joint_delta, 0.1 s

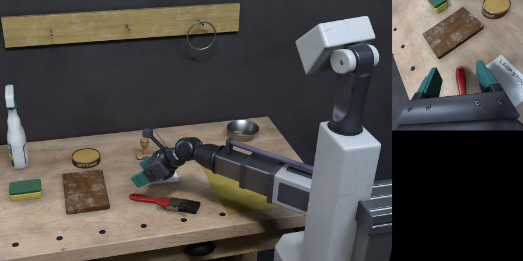R joints -43 67 67 24 -41 150, 510 493 98, 37 71 -60, 88 -47 0, 70. Torso joints 618. Base. Camera -934 716 1075, 84 -23 -49, -25 -97 2

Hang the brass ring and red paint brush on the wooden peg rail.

R501499499508508494500 T472 B500500500
